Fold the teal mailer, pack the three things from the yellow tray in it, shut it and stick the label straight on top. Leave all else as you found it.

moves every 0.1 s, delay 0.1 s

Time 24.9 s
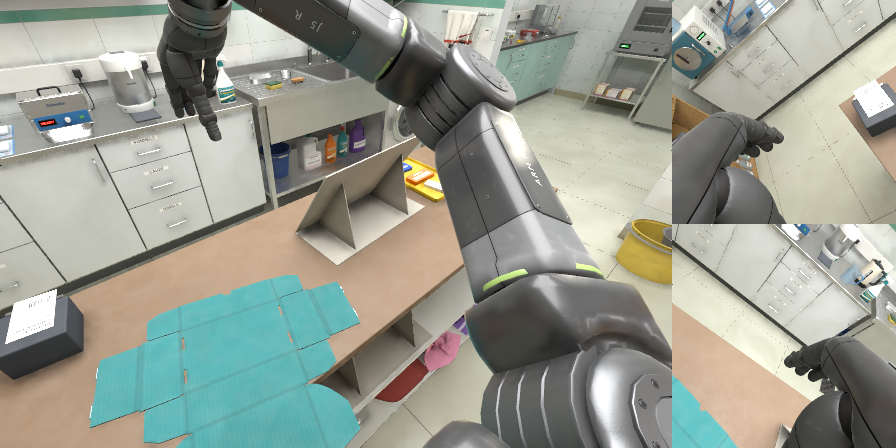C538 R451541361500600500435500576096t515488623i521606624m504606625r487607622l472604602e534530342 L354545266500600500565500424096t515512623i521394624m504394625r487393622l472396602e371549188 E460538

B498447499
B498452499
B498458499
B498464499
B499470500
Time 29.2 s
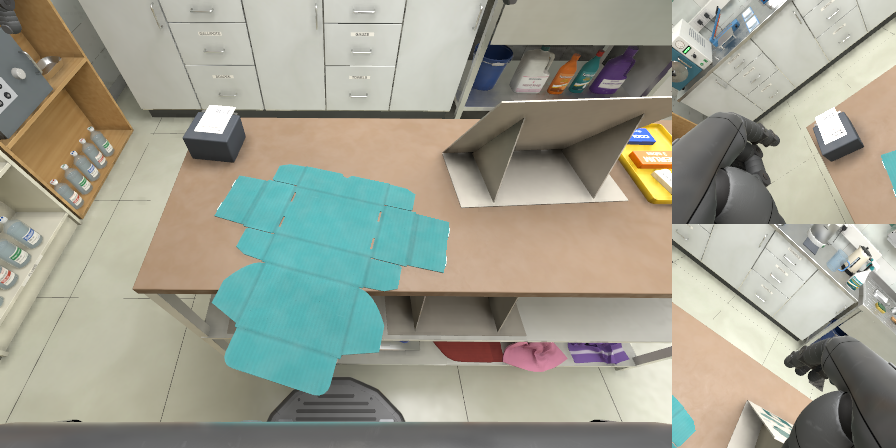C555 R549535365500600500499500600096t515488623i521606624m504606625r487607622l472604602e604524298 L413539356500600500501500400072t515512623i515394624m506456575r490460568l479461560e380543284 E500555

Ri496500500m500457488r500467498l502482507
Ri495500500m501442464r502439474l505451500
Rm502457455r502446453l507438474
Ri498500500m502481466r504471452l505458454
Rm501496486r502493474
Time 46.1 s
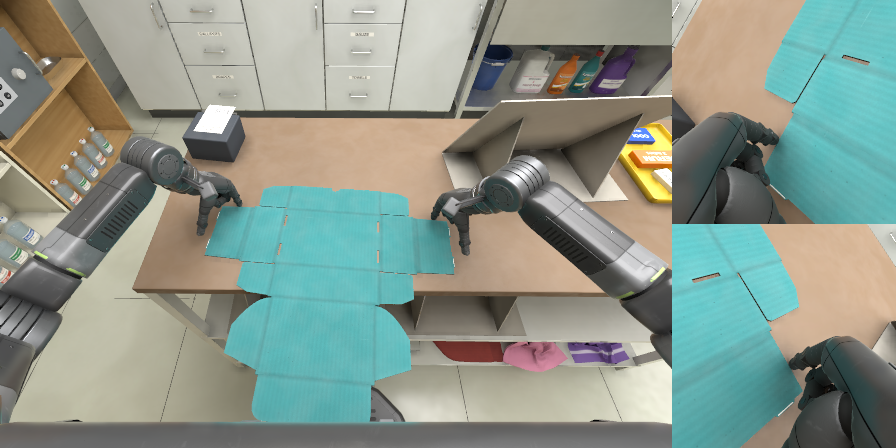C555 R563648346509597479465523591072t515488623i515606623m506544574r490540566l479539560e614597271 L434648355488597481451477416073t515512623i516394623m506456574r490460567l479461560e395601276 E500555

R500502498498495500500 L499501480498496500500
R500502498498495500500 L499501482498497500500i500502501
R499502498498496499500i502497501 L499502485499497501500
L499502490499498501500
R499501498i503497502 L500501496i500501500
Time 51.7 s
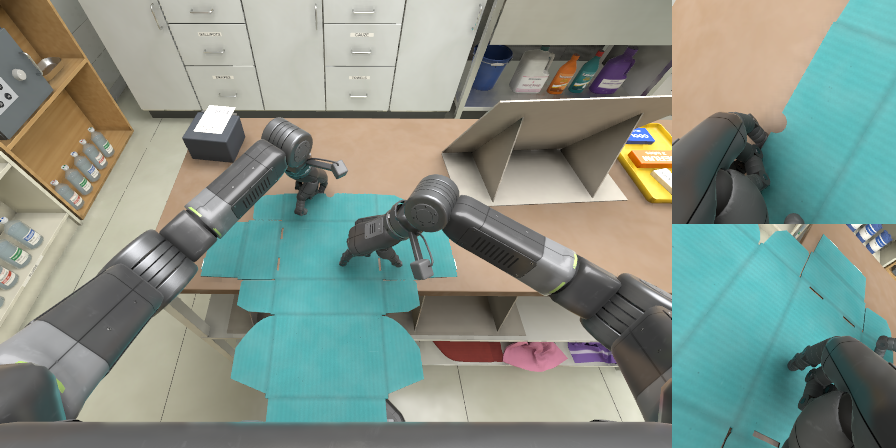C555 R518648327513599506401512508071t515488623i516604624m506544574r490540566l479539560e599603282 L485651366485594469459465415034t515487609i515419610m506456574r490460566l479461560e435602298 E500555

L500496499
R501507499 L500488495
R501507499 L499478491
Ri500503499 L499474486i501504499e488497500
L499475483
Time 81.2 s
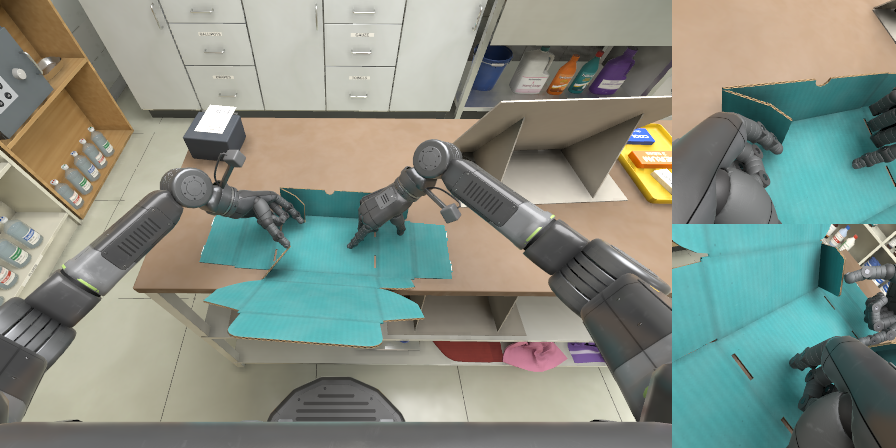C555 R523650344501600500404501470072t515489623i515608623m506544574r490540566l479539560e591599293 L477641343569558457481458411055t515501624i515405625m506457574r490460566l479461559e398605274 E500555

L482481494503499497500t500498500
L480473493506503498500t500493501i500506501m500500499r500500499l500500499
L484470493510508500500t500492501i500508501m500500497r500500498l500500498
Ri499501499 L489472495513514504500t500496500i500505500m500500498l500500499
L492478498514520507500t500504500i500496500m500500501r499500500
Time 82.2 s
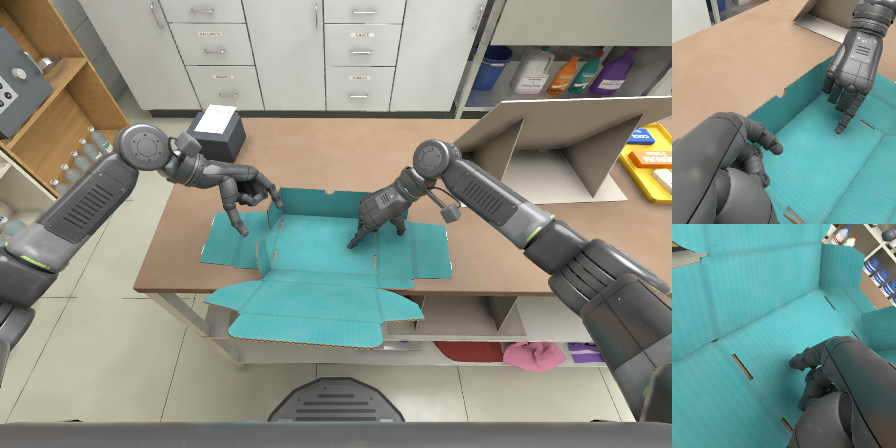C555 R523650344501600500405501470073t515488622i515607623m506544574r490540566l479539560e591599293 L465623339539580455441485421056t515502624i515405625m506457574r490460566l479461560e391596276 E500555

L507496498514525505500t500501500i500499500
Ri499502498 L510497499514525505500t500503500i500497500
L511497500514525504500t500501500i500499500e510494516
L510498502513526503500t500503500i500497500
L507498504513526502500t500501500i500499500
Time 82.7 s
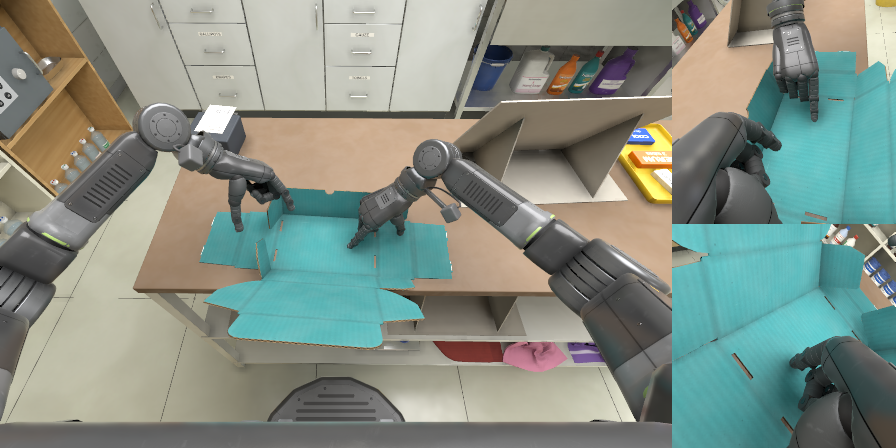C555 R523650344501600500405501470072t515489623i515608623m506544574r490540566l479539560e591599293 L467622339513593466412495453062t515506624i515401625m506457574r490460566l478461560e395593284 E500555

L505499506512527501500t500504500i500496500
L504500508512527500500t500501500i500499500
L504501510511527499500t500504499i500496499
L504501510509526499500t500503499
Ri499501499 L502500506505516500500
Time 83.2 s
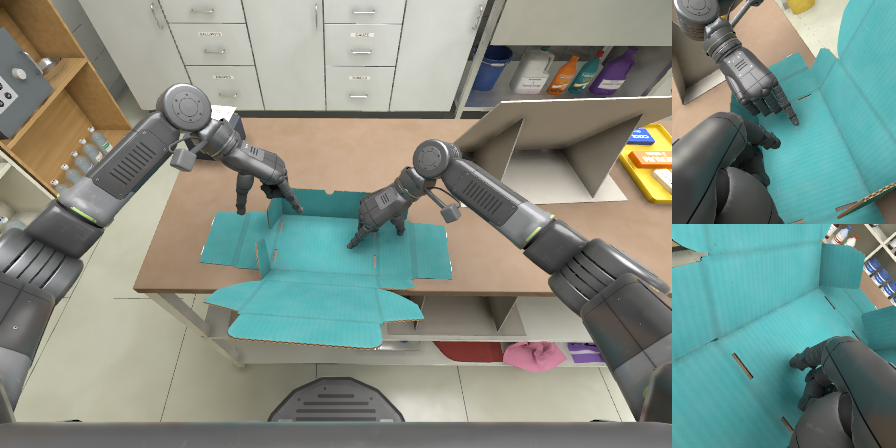C555 R523651344501600500405501470072t515489623i515608623m506544574r490540566l479539560e591599293 L469622343500599483400500499068t515510624i515397624m506456574r490460566l478461560e402591292 E500555

Ri499501499 L501499503502506500500
Ri499501499
Ri499501499
R502508498i499501499
hold
Rt501503500
L501500499
hold
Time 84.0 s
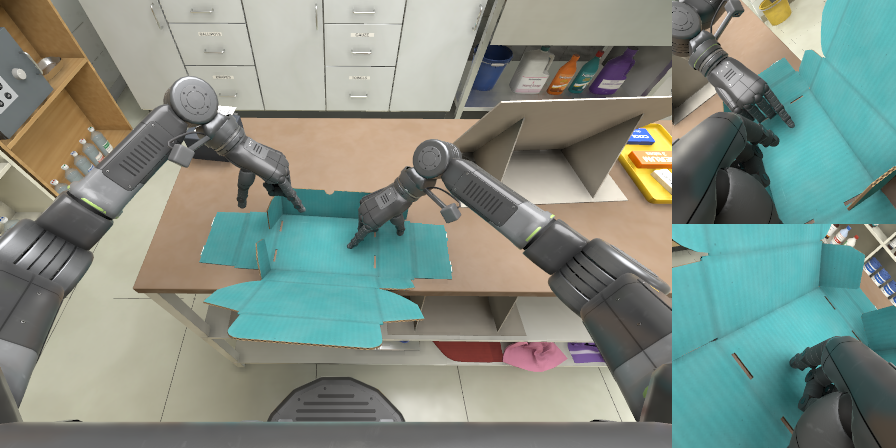C555 R523651344501600500405501470072t515489623i515608623m506544574r490540566l479539560e591599293 L469622345499599486400500508071t515512623i515395624m506456574r490460566l478461560e405590294 E500555

Rt502503501
hold
Rt502503501
Ri499501499
Ri499501499
Ri499501499
Ri499501499
Ri499501499
Rt502504501i499501499 Li501500500m500500501
Ri499501499 Li503500500m499499511
Ri499501499 Li506499500m499490532
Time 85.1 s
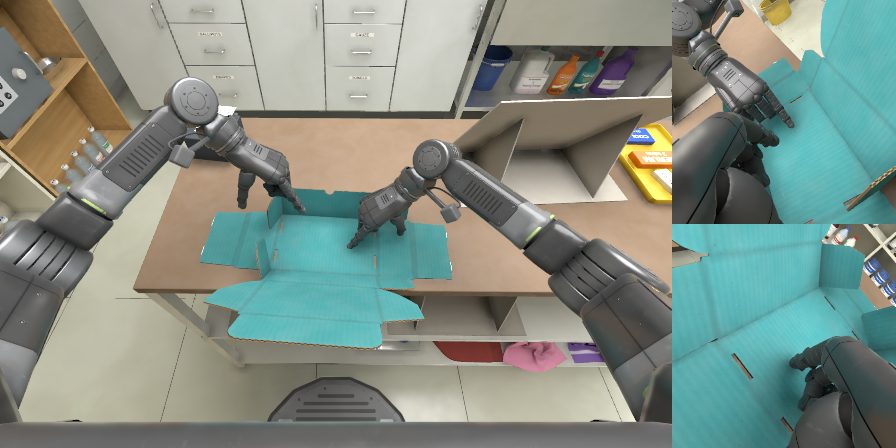C555 R523651344501600500405501470072t515488622i515608623m506544574r490540566l479539560e591599293 L469622344499599486400500508071t515512623i515395624m506457574r490460566l478461560e405590294 E500555

Ri499501499 Li507498500m499461546
Ri499501499 Lm501441537
Ri499501499 Li503497499m501456517
Ri499501499 Lm501475501
Ri499501499 Lm501489499
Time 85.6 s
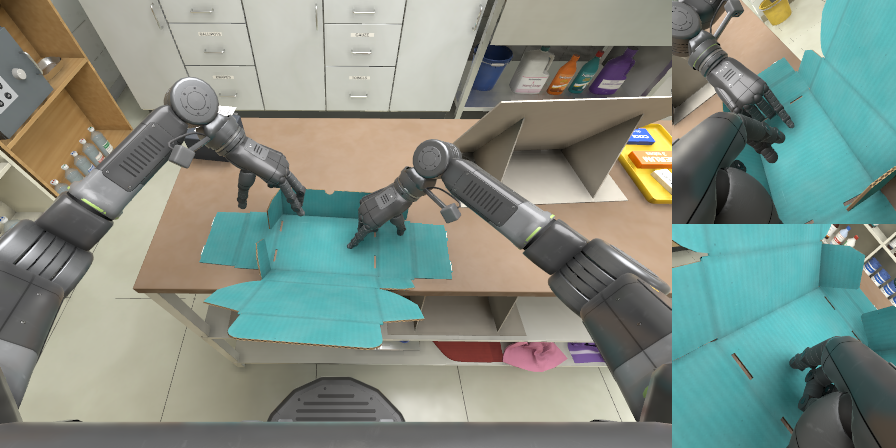C555 R523651344501600500405501470072t515488622i515608623m506544574r490540566l479539560e591599293 L469622344499599486400500508096t515512623i523395625m506404626r490460566l478461560e405590294 E500555

Ri499501499 Lm500493500
Ri499501499
Ri499501499
Ri499501499
Ri499501499
Ri499501499
Ri499501499
Ri499501499
Ri499501499
Ri499501499
Ri499501499
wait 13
Ri499502499
hold
hold
Ri499501499
Rt503503500
Ri499500499
hold
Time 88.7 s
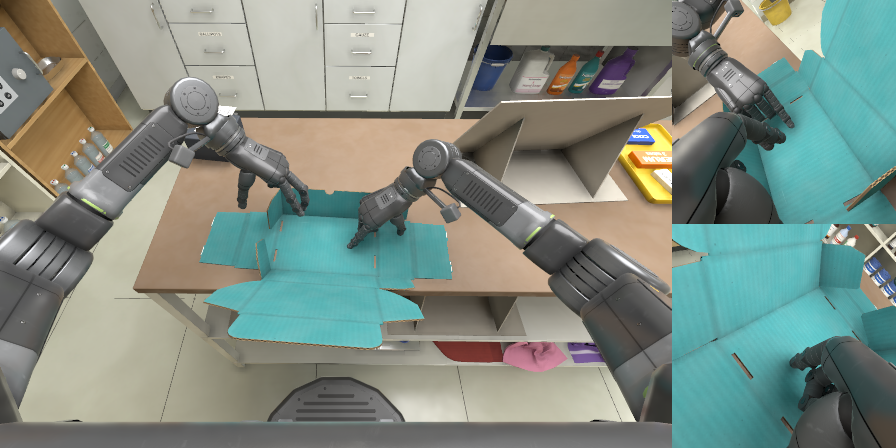C555 R523651344501600500405501470072t515489622i515608623m506544574r490540566l479539560e591599293 L469622344499599486400500508096t515512623i523396625m506394625r490460566l478461560e405590294 E500555

hold
hold
Rt503503501
hold
hold
Ri499500499
hold
hold
hold
hold
hold
hold
hold
hold
hold
hold
hold
hold
Ri499501499
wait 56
Ri498500499
hold
hold
Ri499500499
hold
hold
hold
hold
hold
hold
hold
hold
L509502499502506500500t500498501i500501500m500503500
L518505499503511500500t500495502i500503501
L522507500504512499500m500501500
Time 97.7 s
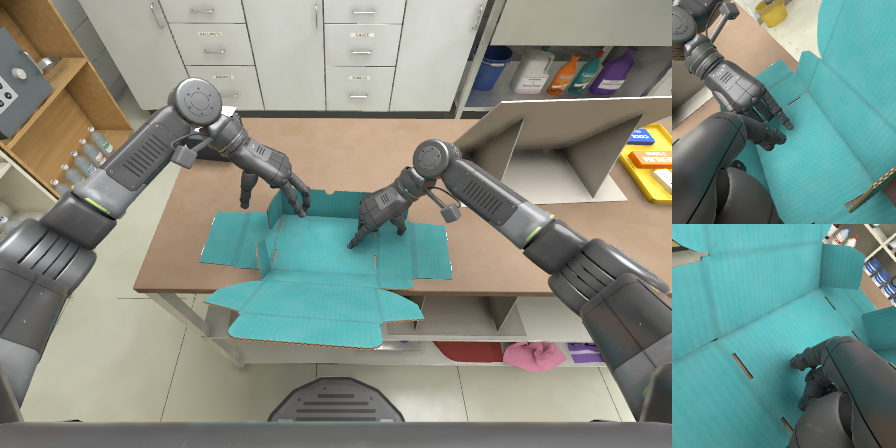C555 R523651344501600500405501470073t516488622i515608623m506544574r490540566l479539560e591599293 L471623344498599488401500514096t515511623i523398626m506395625r490460566l478461560e406591295 E500555

L520508500503511499500t500490502m500502500r500500499l500500499
L516510500503510499500t500498500i500498499m500502500r500500499
L513511500502508500500t500497499i500502499m500505500r500500501
Ri499500499 L510512499501505500500t500499499i500501499m500505500r500500501l501500500
Ri500501499 L507512499501503500500t500496500i501502499m500505500
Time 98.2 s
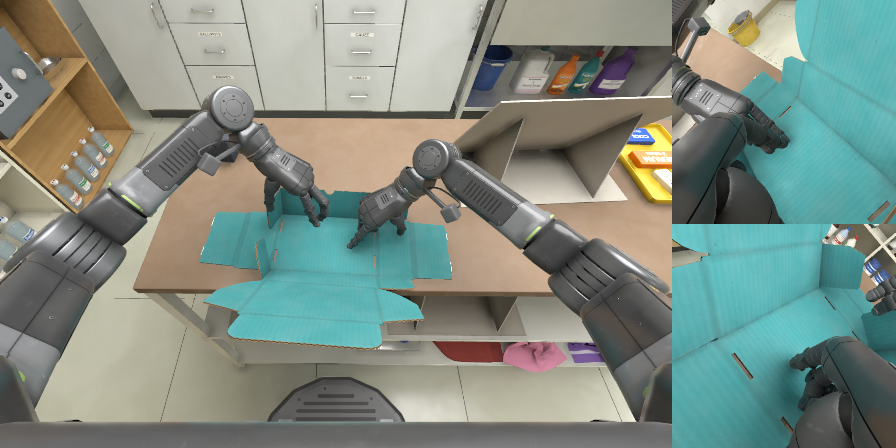C555 R523651344501600500405501470072t516488622i515608623m506544574r490540566l479539560e590599293 L480628345497600493405500531087t515503624i523403627m506400625r490460566l478461559e414592298 E500555

L504513499t500496500i501503498m500505500
L503514500t500495500i500504498m500505500
L502515500t500496500i500501499m500505500
L501515500t500495500i500505500m500505500
L501516499m500505500
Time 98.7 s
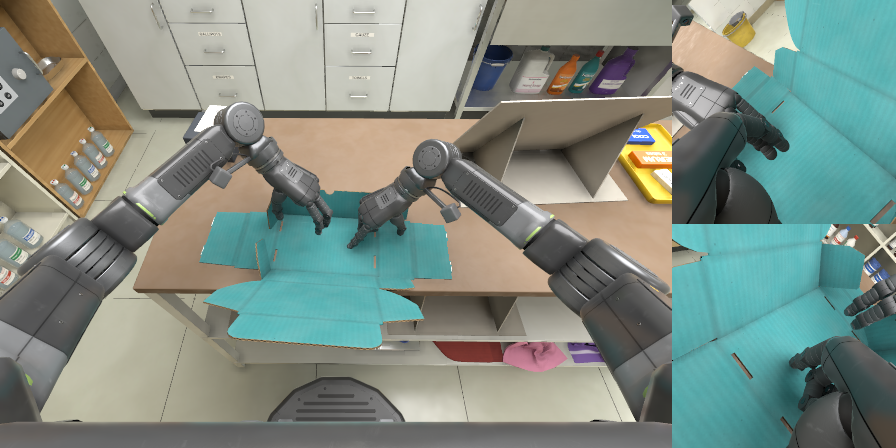C555 R523650344501600500405501470072t516488622i516608623m506544574r490540566l479539560e590599293 L481636345497600493405500532075t515497624i524407625m506407625r490460566l479461559e416595298 E500555

L502518500t500496500i500505500m500505500
L501522500t500497500i500501500m500502500
R502506498499502501500 L501525500t500487500i500506500m500506500r500500498l500500499
R502495500498506500500i499501499 L500524500t500499500i500502500m500502500r500500499l500500501
R502481502496510500500 L501519500t500493500i500505500m500505500r500500499l500500499
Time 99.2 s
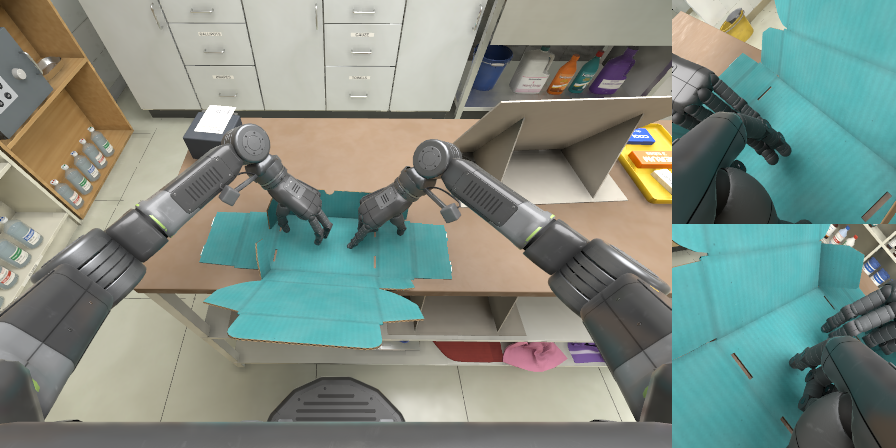C555 R523650344501600500404501471072t516489622i516608623m506544574r490540566l479539560e590599293 L482647345497600493405500532057t515487625i524415625m506415625r490460566l479461559e418598296 E500555

R504465503495514500500t501501501 L501511499t500505500i500499500m500499500r500500501l500500501
R507457499493515500500t498498501i500501500 L499508498t499504500
R515456496490516502500t497497500
R523457495488518504500 Lt499504500m500496502
R529467493486520505500 Lt499504500m500495502
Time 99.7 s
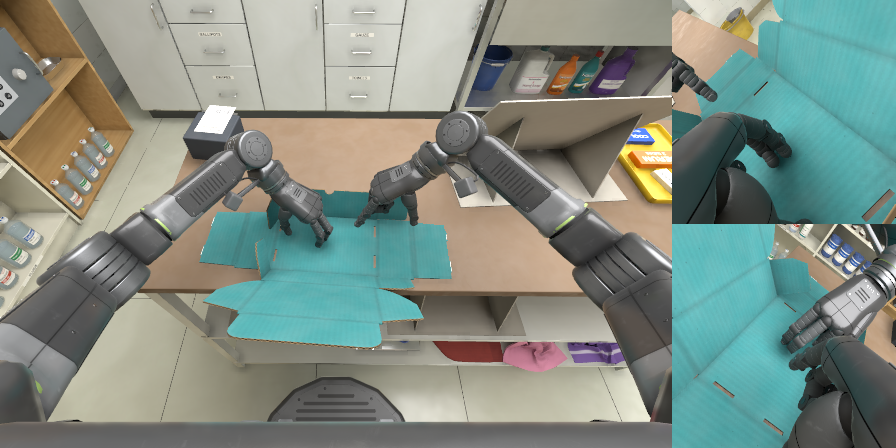C555 R528632343498599487400498496071t516489623i515606624m506544574r490540566l479539560e596594293 L482649345498600494405500532059t516490624i524415625m506418624r490460566l479461560e419599296 E500555

R532480490485522506500e531493478 Lt499505500m500494502
R533493488486523507500 Lt498505500m500493502
R533501487487523508500
R532505486488523508500 Lt498506500m500492503
R531505486489524509500 Lm499491503
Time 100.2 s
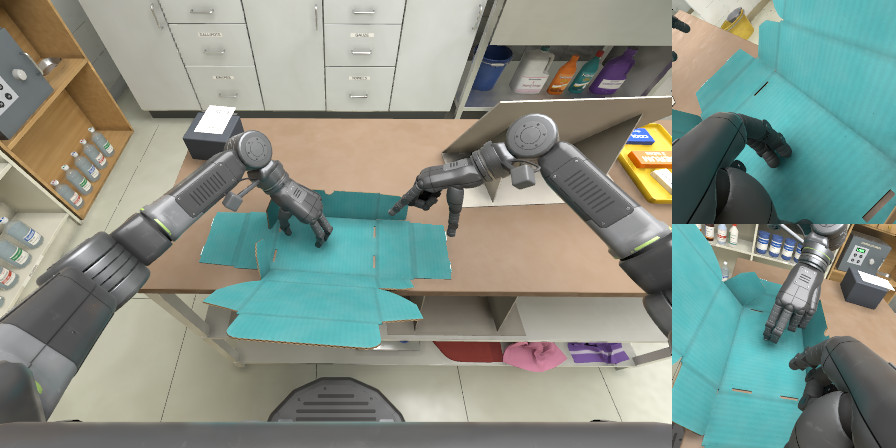C555 R544625337477592468408490538072t515488623i515606623m506544574r490540566l479539560e612592280 L482650345498600494405500532059t516490624i524415625m507418624r490460566l479461560e419599296 E500555

R528506486490524509500 Lm499490503
R526507486491524510500 Lm499489503
R521508486492524512500
R516508485493524513500 Lm499488503
R508511483494524513500
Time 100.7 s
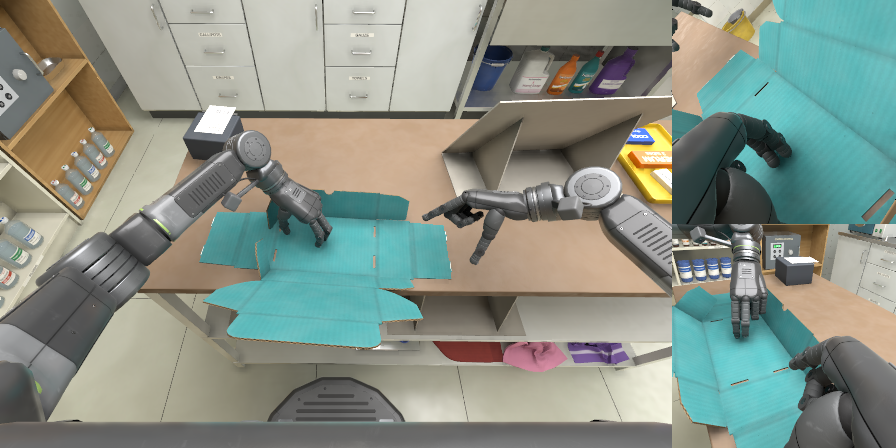C555 R556628330446579471436484575072t515488623i515606623m506544574r490540566l479539560e625590258 L482649345499600494405501532063t514494625i524415625m506417625r490460566l479461560e419600296 E500555

R501513480495523514500e512490459 Lm499487502
R496516473497521514500e509491458 Lt500500499
R493518467498519513500 Lt501498500i500501500m500496501
R491521461499518512500 Lt501492500i500504500m500501500r500500498l500500498
R491523457500517511500 Lt501490500m500502500r500500497l501500497
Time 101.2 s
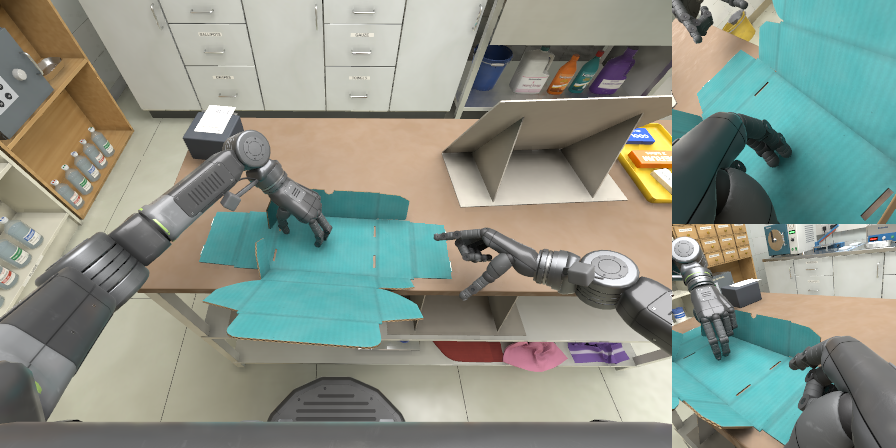C555 R555635317421561492473478594072t515488623i515606623m506544574r490540566l479539560e630586236 L482649345499600494405501532064t514495624i524415625m506417624r490460566l479461560e419599296 E500555

R491525455501517511500 Lt501493501i500501500m500500501r500500497
R489528456501519512500 Lt501495500r500500497l501500497
R484528463501518511500 Li500499500m500498501
R475522479501513508500e446527459 Lt501497500i500498500r500499498l500499499
R467515494501508505500e460522482 Lr500499500
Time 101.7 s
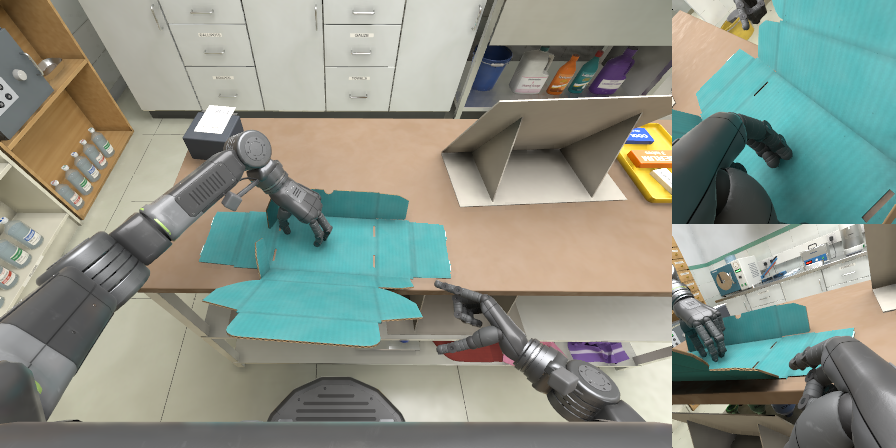C555 R549647298413545520509474596072t515488623i515606623m506544574r490540566l479539560e609601200 L482649346498600495405500532060t514492624i523418625m506418624r490460562l479461556e419599297 E500555

R464510502500505503500e472518495 Lt501499500r500499501l500500501
R470505507499501500500e491511507 Li500498500m500498501r500500502l500501502
R485496519497495496500e527500531
R498488529496490493500e554488554
R502485534497487493500e558481567 Lr500500501l500500501
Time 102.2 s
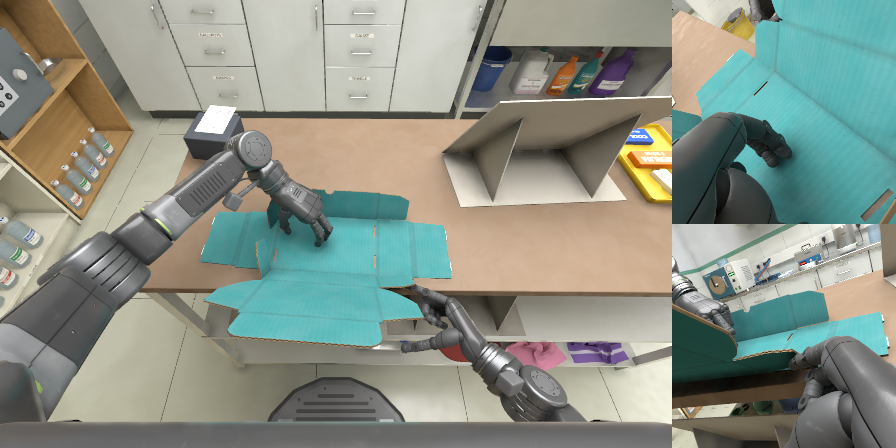C555 R536650302413545521510476596072t515488623i515606624m506544574r490540566l479539560e602608200 L482650346498600495405500532060t514492624i523417625m506417624r490459563l479461557e420599297 E500555

R499485533500486493500e545480567
R492486531502486494500i501501500
R483488526503485494500 Lr500500501
R476492519503484493500i501502499
R473495513503484493500
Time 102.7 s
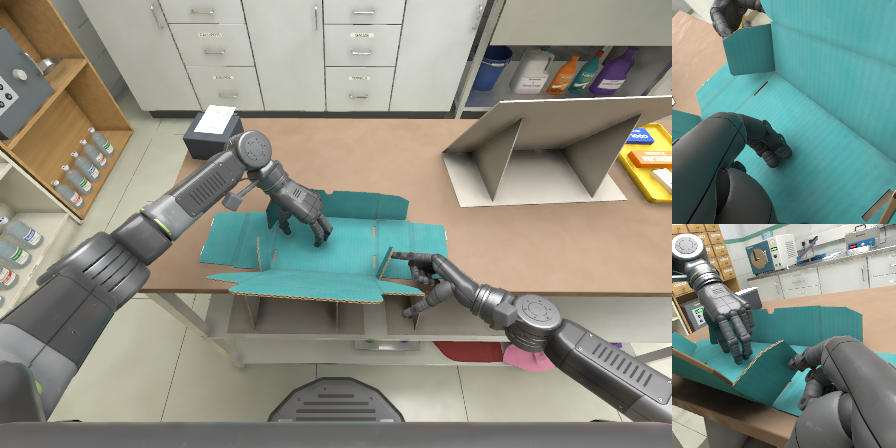C555 R532644315416555499483475595071t515488623i515605624m506544574r490540566l479539560e621601233 L482650345498600494405500532060t515492624i523417625m506417624r490460564l478461558e419599296 E500555

R471497509502486493500
R473501503502488493500i501504499
R477504495502490494500i501506498
R482506491501493496500e497497518
R490503494501496498500e499498509
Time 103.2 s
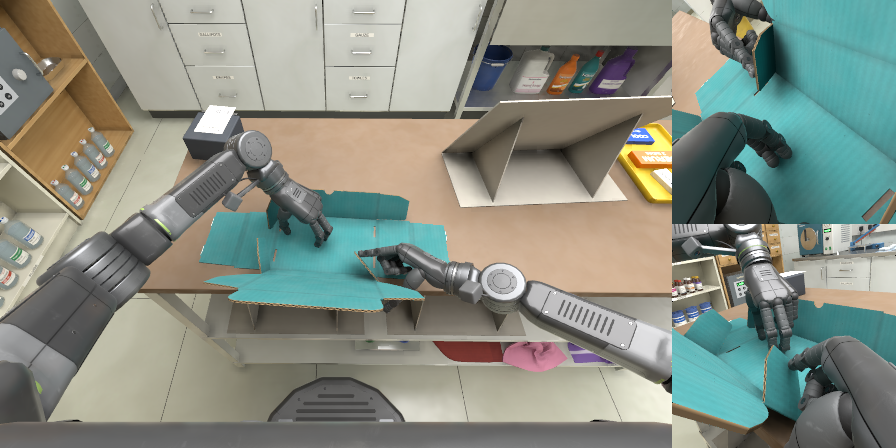C555 R519645315425564484459474588072t515488623i516606624m506544574r490540566l479539560e622596255 L482650345498600494405500532060t515492624i523417625m506417624r490460565l478461558e419599296 E500555

Ri500502499e500499503
hold
hold
Ri499502499
hold
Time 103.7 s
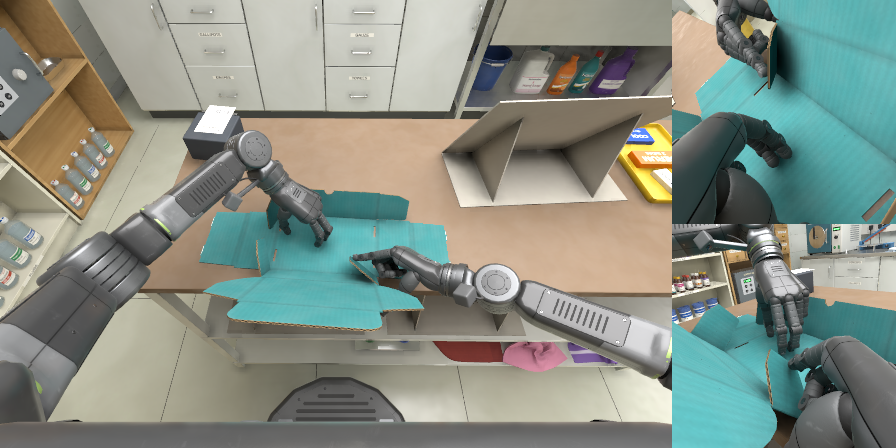C555 R518645314426565483457474587071t515488623i515605624m506544574r490540566l479539560e622596257 L482650345498600494405500532060t515492624i523417625m506417624r490460565l478461558e419599296 E500555

hold
hold
hold
R498501501
R497501502
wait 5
Ri501503499
hold
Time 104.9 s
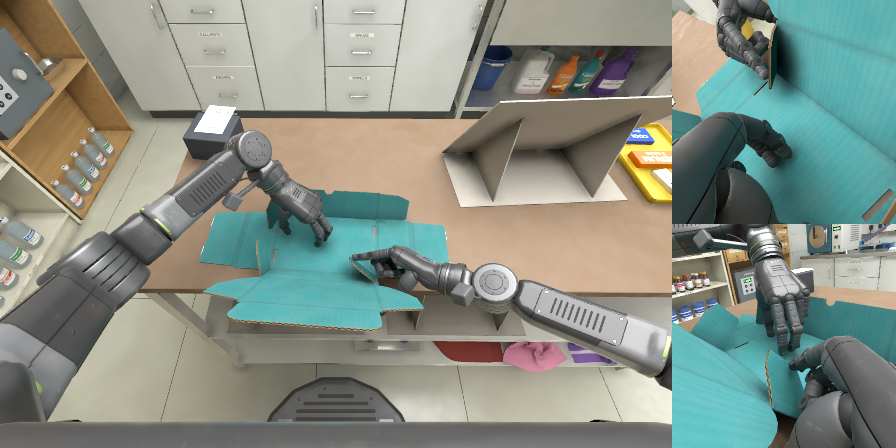C555 R517646315426565483457474587071t515488623i515606624m506544574r490540566l479539560e621596258 L482650345498600494405500532060t515492624i523417625m506417624r490460565l478461558e419599296 E500555

hold
hold
Ri500500499
hold
Ri500499500
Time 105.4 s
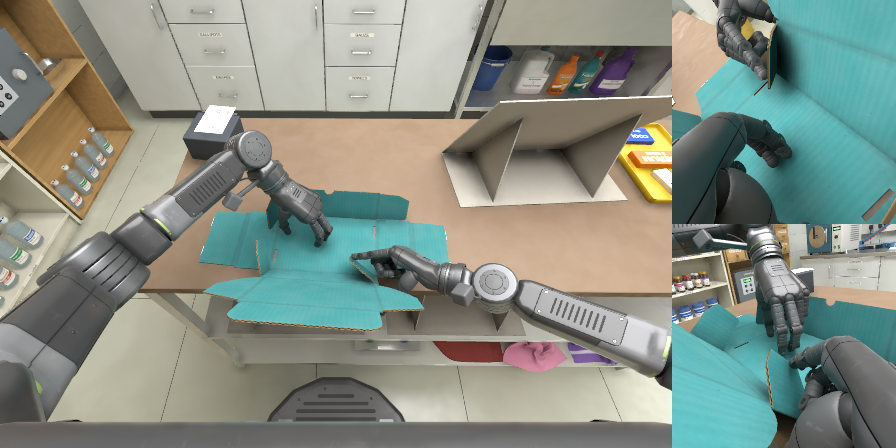C555 R517646315426565483457474587072t515488623i516606623m506544574r490540566l479539560e621596258 L482650345498600494405500532060t515492624i523417625m506417624r490460565l478461558e419599296 E500555

hold
hold
Ri500504498
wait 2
Ri499505498
hold
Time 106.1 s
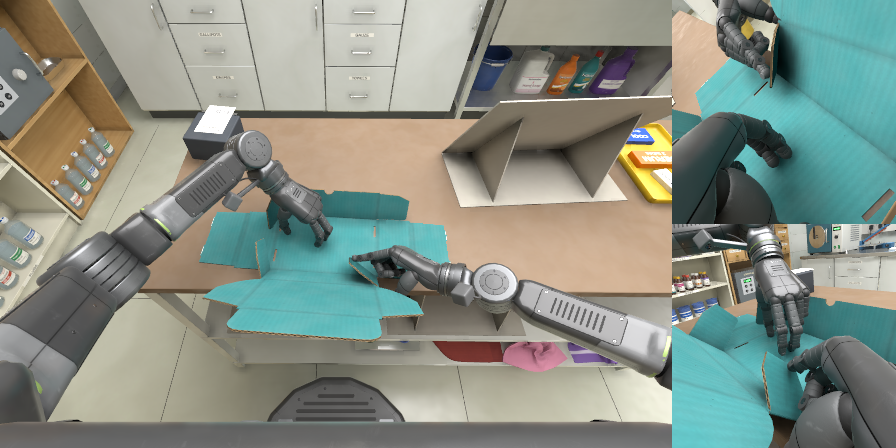C555 R517646315426565483457474587070t515488623i516604624m506544574r490540566l479539560e621596258 L482650345498600494405500532060t515492624i523417625m506417624r490460565l478461558e419599296 E500555

R504497501498501500500i499505497
R514489502496501498500i500504498
R524482505494501497500i500502498
R528479511492501496500
R526480516491500495500t500503501i501498501
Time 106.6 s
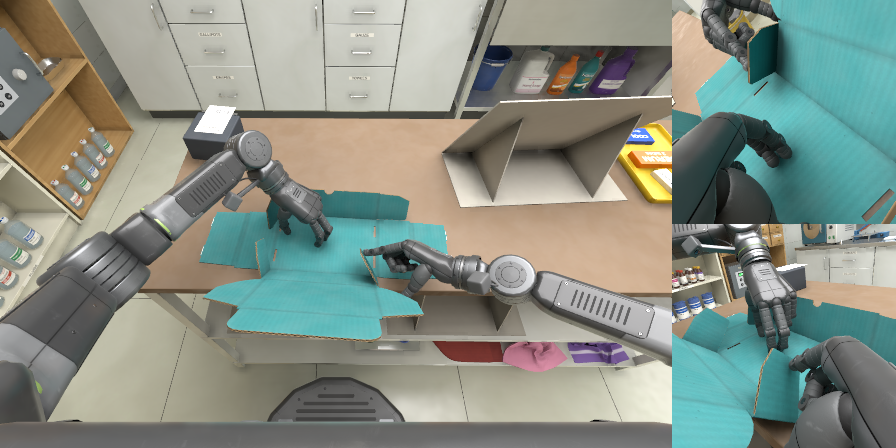C555 R524641316427566480458481589071t515488623i515605624m506544574r490540566l479539560e625590258 L482650345498600494405500532060t515492624i523417625m506417624r490460565l478461558e419599296 E500555

R521483521493498494500
R516487524494497493500t500505501i500496501e501483518
R512489525495496493500t500508502i500495502r500500499e498488519
R511488528496496492500t500502500i500499500e495491521
R511486532497497491500t500503501i500497501e493491523
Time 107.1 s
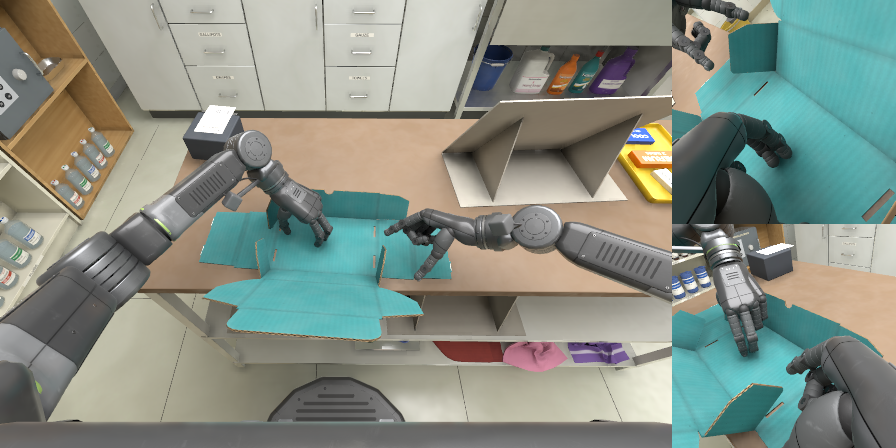C555 R534633327436571469453496588061t515495625i515600626m506544574r490540566l479539560e628579266 L482650345498600494405500532060t515492624i524417625m506417624r490460565l478461558e419599296 E500555

R511482539497497488500t500512502i500488502m500500498r500500498l500501498
R511479545498497484500t500503500i500501499m500500501r500500501l500501500
R510480551498498483500i500503499m500500501r500500501l500500501
R509488553495500487500t500496498i500504498
R508502547492503492500t500504501i500494501m500500499r500500499l500500499
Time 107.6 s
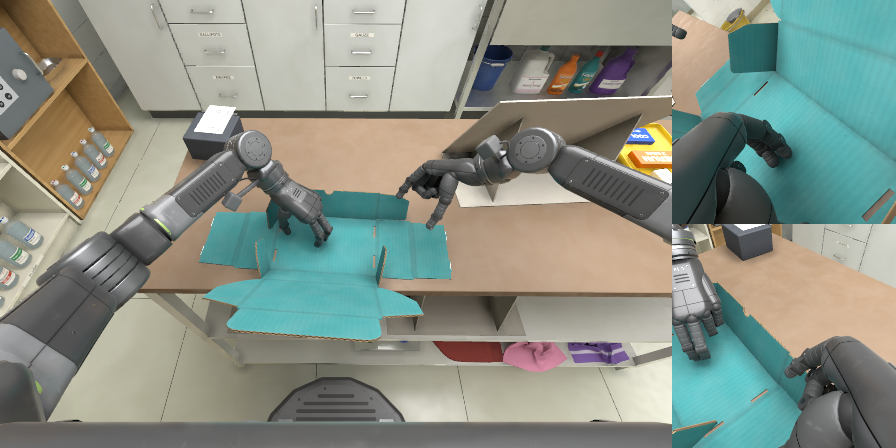C555 R541625349456582463450512586056t515499625i515596626m506544574r490540566l479539560e621573282 L482650345498600494405500532060t515492624i524417625m506417624r490460565l478461558e419599296 E500555

R505520530490505496500t500499499i500501499m500499500r499500500l501500500
R503533513491506498500t500503500i500498500m500499500r499500500l501500500e483510513
R502538502492504500500t500515500i500486501m500500498r500501498l500500499e487514506
R501536495494502501500t500498500i500500499m500501500r501500500l500500501e491515501
R500533488496501501500i500505499l500500501e497514496
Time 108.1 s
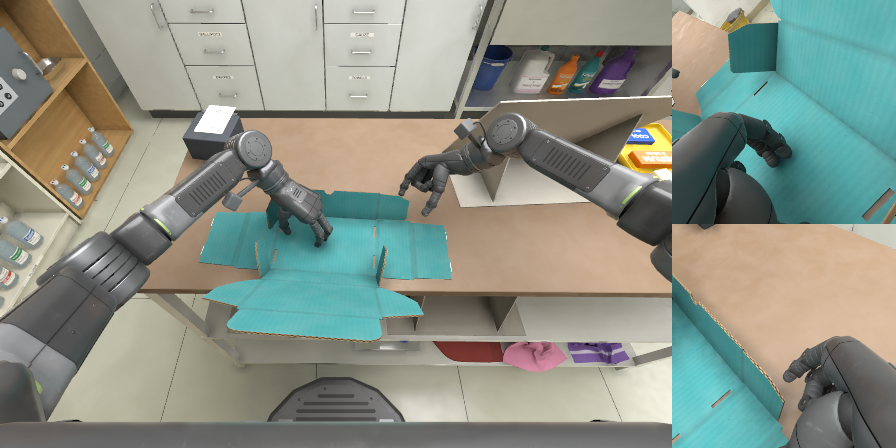C555 R544638359457577453457529586042t515508625i515586627m506543573r490540565l479539559e609577293 L482650345498600494405500533060t515492624i524416625m507417624r490460565l478461558e419599296 E500555

R499524481496502501500m500500501r500500501l500500501
R498507475492506501500
R495493472490511501500
R491487472489514500500
R486488473490514500500
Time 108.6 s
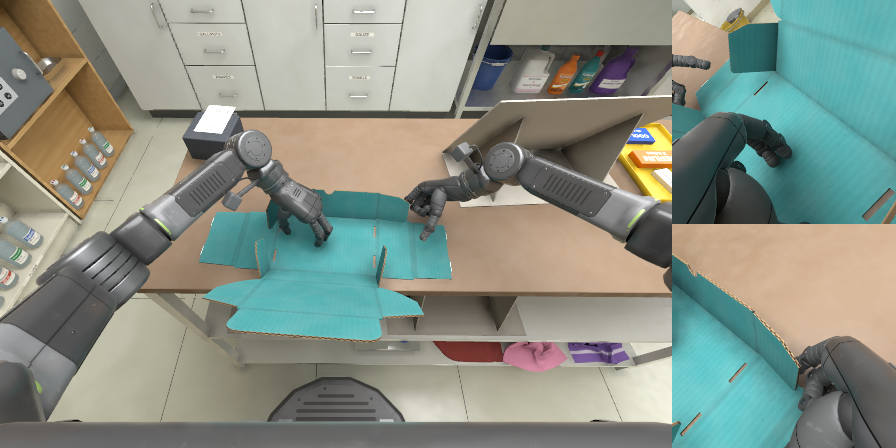C555 R542643348450570449466539586056t515499625i515596625m506544574r490540566l478539560e613580288 L482649345498600494405500533060t515492624i524416625m507417624r490460565l478461558e419599296 E500555

R481488475490512501500i500498500
R477490479492510501500
R473492484494509502500i500496501
R470494490496508503500
R468498495499508504500e493502507
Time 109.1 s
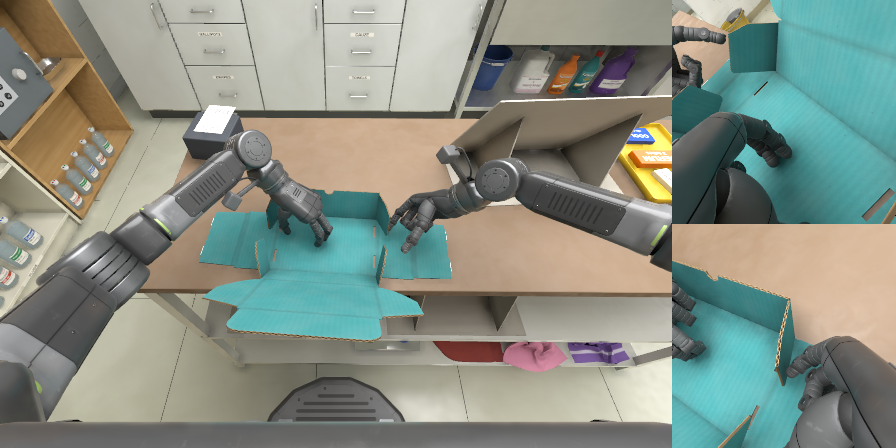C555 R531638337439562451482550585056t515499625i514595625m506544574r490540566l478539560e617576285 L482649345498600494405500532060t515492624i524416625m507417624r490460565l478461558e419599296 E500555

R468501500501507504500e491503509
R471502504503507504500i501499500
R474503506504507504500t500502500i501497500
R478505510506506504500t500510501i501491501m500500498r500500498l501500498
R484505511505505503500t500516501i501486501m500500497r500500497l501500497
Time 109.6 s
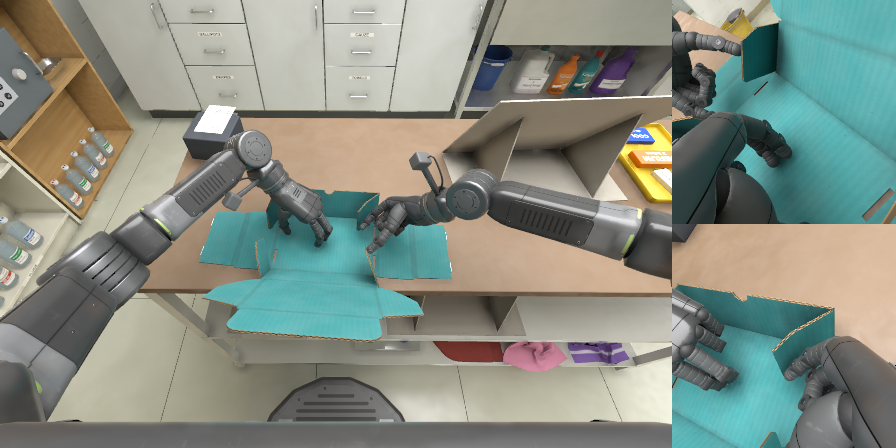C555 R516639339429559461490546588053t515499625i515591626m506544574r490540566l478539560e613579288 L482649345498600494405500532060t515492624i524416625m507417624r490460565l478461558e419599296 E500555

R491503507503503502500t500511500i500493500m500500497r500500497
Rt500493499i500511499m500500502r500500502l500500501
Rt500487499i500518498r500500502
Rt500489499i500517498r500500502
Ri500511498r500500501l500500501
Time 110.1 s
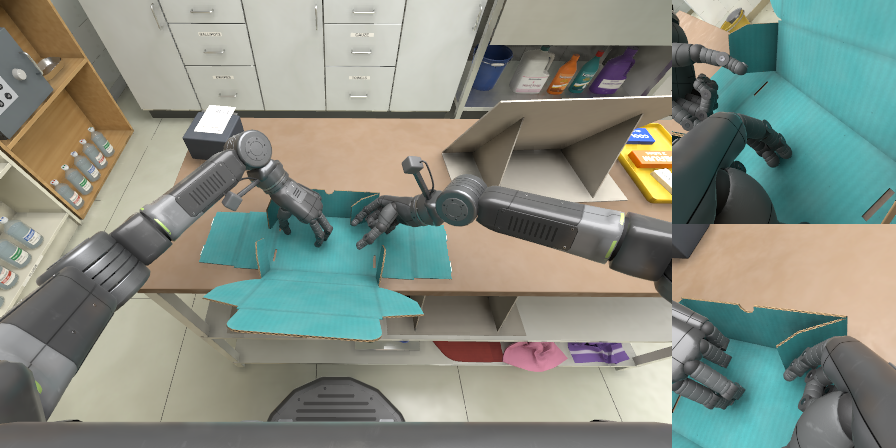C555 R513640341426558466492542590052t515501625i515594626m506544574r490540565l479539559e611581289 L482649345498600494405500532060t515492624i523416625m507417624r490460565l478461558e419599296 E500555

hold
Ri500503499 L500500500500500500500
Ri500500499
Ri500499500
Ri499498500 L499500499m500498501
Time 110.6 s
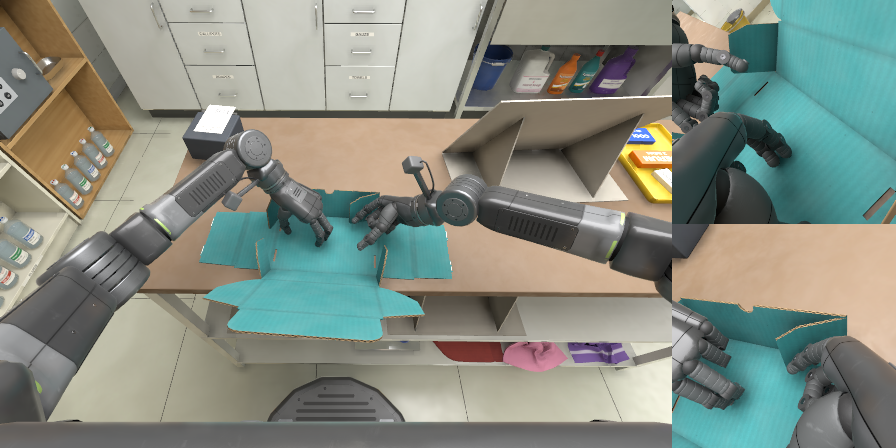C555 R513640341426558466492543590058t515499624i515600624m506544574r490540566l479539560e611581289 L482649345498600494405500533060t515491624i523415625m507417624r490460565l478461558e419599295 E500555

Ri499497501
hold
R499499499i500498501 Lt500501500i500499500m500498501r500500501l500500501
Ri501498500 Lm500497501
hold
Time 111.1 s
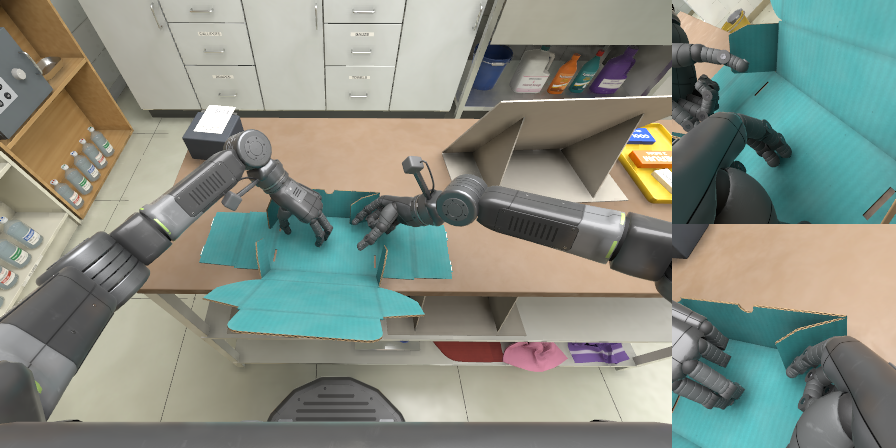C555 R513640341426558466492542590056t515499624i514596625m506544574r490540566l479539560e611581289 L482649345499600494405500533061t515491624i523415625m506417624r490460565l478461559e419599295 E500555

L499502498m500496501
R500498499 L498506497499500501500
L497508496
R501498499 L497509496499500502500m500495502
R500499499i500501501
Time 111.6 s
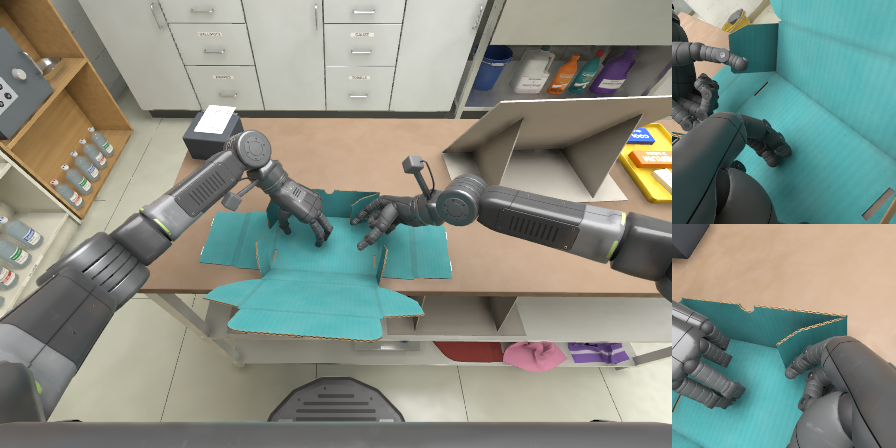C555 R513640341426558466492542590055t515499624i515594625m506544574r490540566l479539560e611581289 L482649345499600494405501532061t515492624i523415625m506416624r490460566l478461559e419599296 E500555

Lt501500501m500494503
hold
Lm500493503
hold
Ri500500499 Lm501492502
hold
Ri500501499 Lm501491502
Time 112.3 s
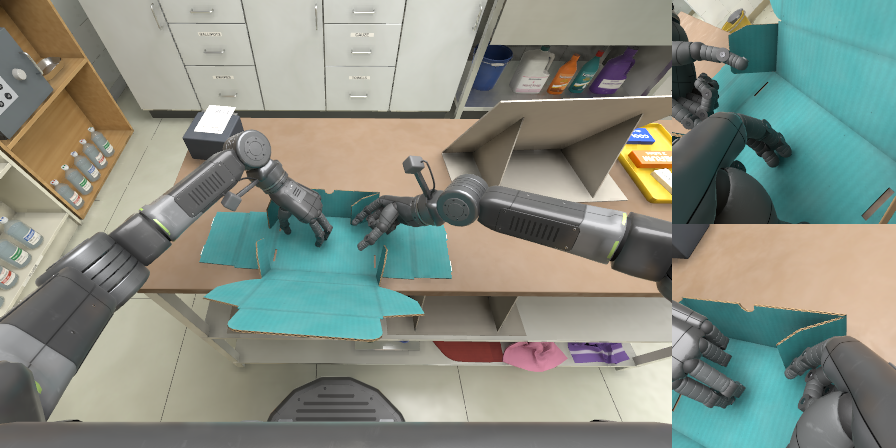C555 R513640341426558466492542590055t515499624i515594626m506544574r490540566l479539560e611581289 L482649345499600495405500532061t514491625i523415625m506416625r490460566l478461559e419599296 E500555

Lt502501500
Lm501491503
hold
Lt502502500m501490503
hold
Ri500502500
R500499500 Lm501489502
hold
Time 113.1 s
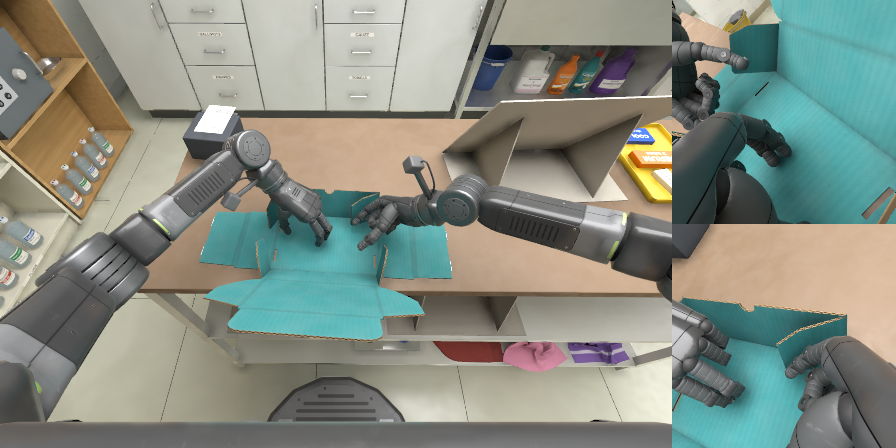C555 R513640341426558466492542590055t515499624i515595625m506544574r490540566l479539560e611581289 L482649345499600495405501532061t515491625i523415625m506416625r490460566l478461559e419600295 E500555

hold
R508490497502501502500t500501500i500500501 Lt502503499m501488502
R517480494503501503500t500502500i500498500
R522474492505500502500t500506501i500493501l500500499 Lt502503500
R522471491509497501500t500514501i501486501m500500497r500500497l500500497 Lt500501500
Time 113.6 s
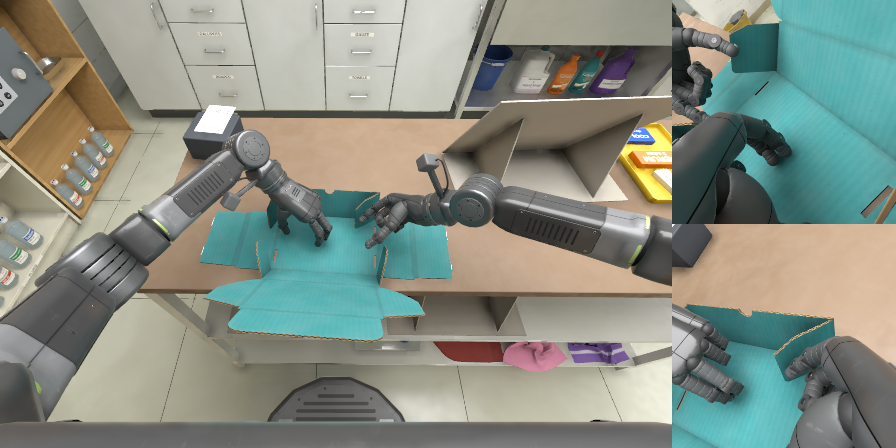C555 R518635340424557468492540591053t515500624i515593626m506544574r490540566l479539560e615579286 L482649345500600494405501532064t516493624i523415625m506415625r490460566l478461559e419600295 E500555

R522473491514491499500t501525499i502476499l501500497 Lt499500501m501488503
R521478492517486496500t501525498i502476498m500500497r500500497
R524487496516481493500t499490499i499511499m500500502r500500502l500500502 Lt499499500
R529496498514478490500t499481499i498519499m500500503 Lt499499500
R533502499513476489500t497482499
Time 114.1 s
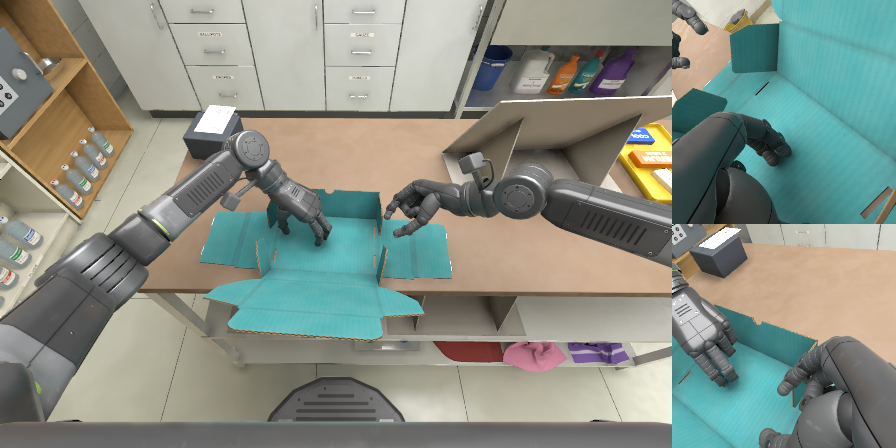C555 R531625337435570469473517595030t515516625i516579626m506544572r490540564l479539558e625572277 L482649345500600495405501532063t516493624i523415625m506415625r490460566l478461559e419600296 E500555

R534504498514476489500t500494498i500504497 Lt499499500
R532506497515476490500t500501500i500499500 Lm502487502
R531507497517476490500t501507501i500493501m500500499r500500499l501500499
R529509497517477491500t500501497i500499497m500500501r500500501l501500500
R526511497518478493500t501504500i501495499m500500499r499500500 Lt498499500
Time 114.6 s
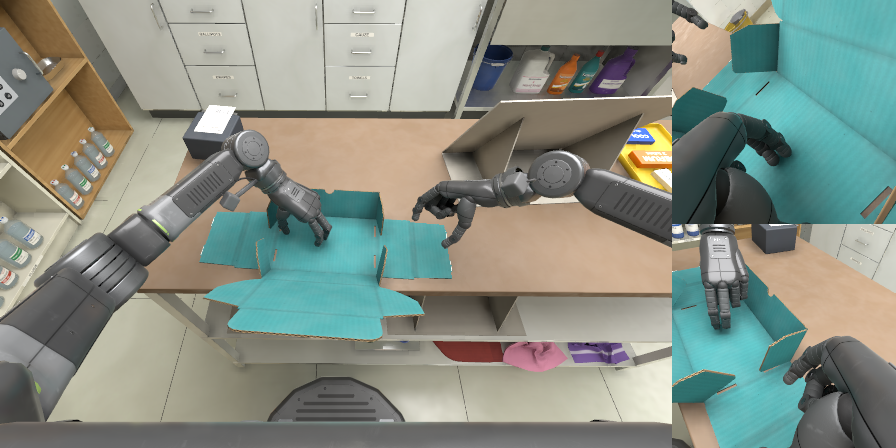C555 R549629335464588469437501578040t515509624i515584625m506544574r490540565l479539559e628570272 L482649345500600495405501532063t516493624i523415625m506415625r490460566l478461559e418600295 E500555

R521513499519478495500t500495500i500503497m500500501r500500501l500500501 Lt498498500
R515516500519478496500t500500495i500499492e501503496
R509519502519478496500t500500492
R504523504520478497500t500502493i500498492
R502529506519480499500t500504491i500498494
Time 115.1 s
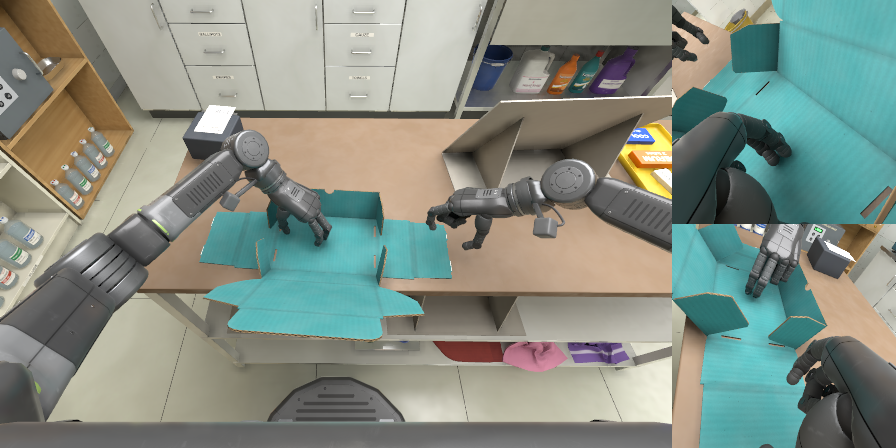C555 R558637336480597490412486546039t515509617i515583615m506544575r490540566l479539560e629572269 L482649345500600495405501532062t515492624i523415625m506415625r490460566l478461559e418600295 E500555

R502533507517483501500t500507499i500494499m500500499r500500499l500500499
R499530505510490501500t500513497i501488497m500500497r500500497l500500497 Lm501487502
R497523502504496500500t500501499i500499499m500500499r499500500l501500500
R497512500t500503497i500498498m500500499r500500499l500500499
Rt501496496i500505497m500500502r500500502l500500502
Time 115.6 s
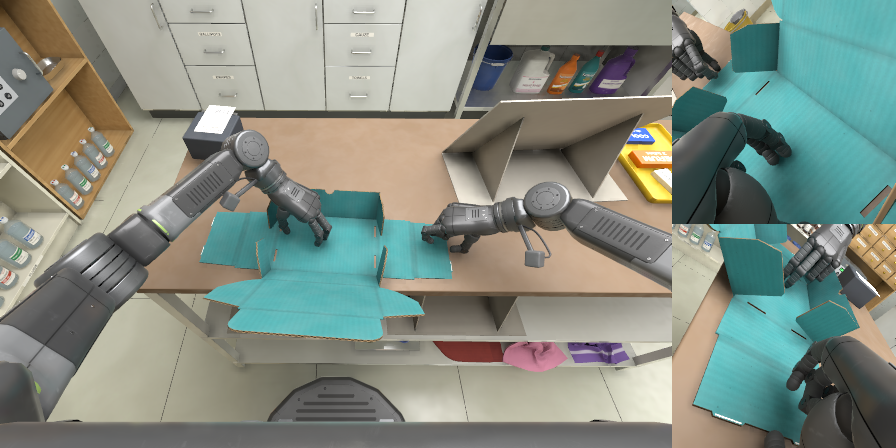C555 R558652339479598505405479524026t515518612i516575610m506544573r490540565l479539558e624582270 L482649345500600495405501532062t515491624i523415625m506414625r490460566l478461559e418600295 E500555

Rt500495498i500504500
Ri499505501m500500501
Rt499497500
R496499501
R490499501 Lt500500501
